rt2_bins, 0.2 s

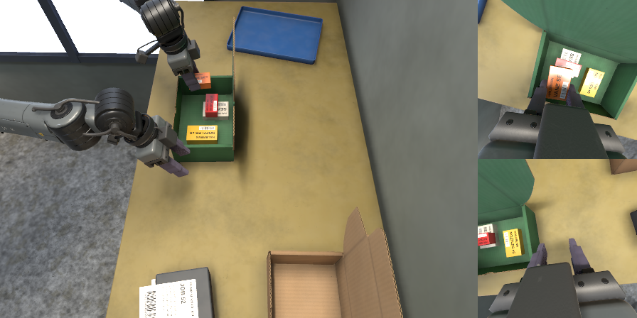R 537 -15 120, 39 26 -88, 55 -83 0, 46. L 408 207 122, 18 16 -97, 63 -77 -1, 39. Base. Camera 863 -280 800, -28 43 -86, 84 54 0

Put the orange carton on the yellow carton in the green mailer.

0 128 128 128 128 128 128 130 151 95 127 128 127 114 153 128 128 128
